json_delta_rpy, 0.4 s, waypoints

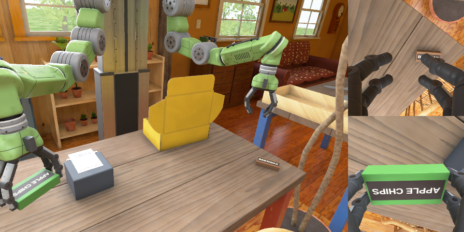R 527 -496 128, 13 8 -99, -53 85 0, 104, tips 18 -60 147, 18 60 148, -18 60 148, -18 -60 148. L 561 285 193, 4 -7 -100, 83 56 0, 39, tips 18 28 146, 18 -27 147, -18 -28 147, -18 28 147. Base. Camera 1073 -484 538, -74 53 -41, 55 83 7

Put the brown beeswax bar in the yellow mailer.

{"right": {"position": {"x": 1.9, "y": -5.1, "z": -3.7}, "rotation": {"roll": 0.4, "pitch": 0.1, "yaw": 0.0}, "grip": 0.71, "thumb": {"thumb_x": 0.0, "thumb_y": 8.0, "thumb_z": 0.9}, "index": {"index_x": 0.0, "index_y": -11.9, "index_z": 1.3}, "middle": {"middle_x": 0.0, "middle_y": -11.9, "middle_z": 1.3}, "ring": {"ring_x": 0.0, "ring_y": 11.1, "ring_z": 1.3}}, "left": {"position": {"x": 2.1, "y": -5.6, "z": 0.6}, "rotation": {"roll": 0.3, "pitch": 0.1, "yaw": 0.0}, "thumb": {"thumb_x": 0.0, "thumb_y": -0.1, "thumb_z": 0.0}, "index": {"index_x": 0.0, "index_y": -0.3, "index_z": 0.1}, "middle": {"middle_x": 0.0, "middle_y": -0.3, "middle_z": 0.1}, "ring": {"ring_x": 0.0, "ring_y": 0.3, "ring_z": 0.1}}, "base": {"forward": 0.5, "left": 16.5, "turn_left": -2.1}}
